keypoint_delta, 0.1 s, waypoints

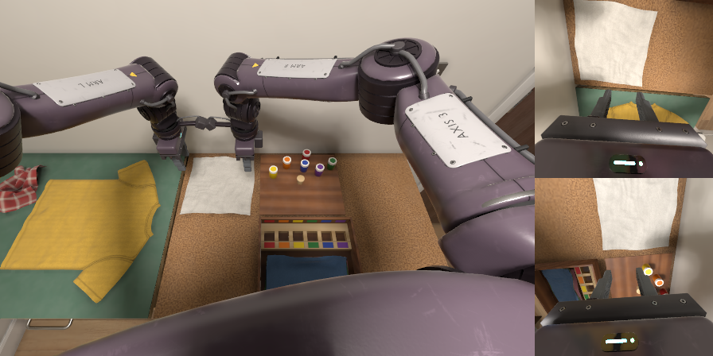R -56 583 436, 0 100 -1, 0 1 100, 44. L -251 582 439, 0 100 0, 0 0 -100, 44. Base. Camera 799, 0 84 54, 100 0 0

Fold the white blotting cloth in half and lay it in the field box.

R491493527498495481498505481 L486496528508494482508503482 B500500500
